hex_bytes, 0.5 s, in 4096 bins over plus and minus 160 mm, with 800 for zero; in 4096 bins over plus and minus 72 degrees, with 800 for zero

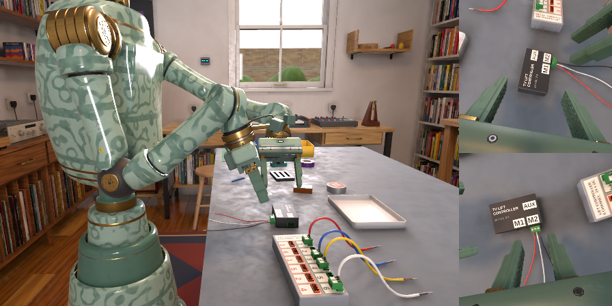R 70 232 639, 38 93 -2, -4 0 -100, 32. L 128 234 723, -2 70 -71, -100 0 3, 72. Camera 308, 0 21 98, 100 1 0

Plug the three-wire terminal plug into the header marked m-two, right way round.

83C7EF61D800800800B698C87FF60D800800800596
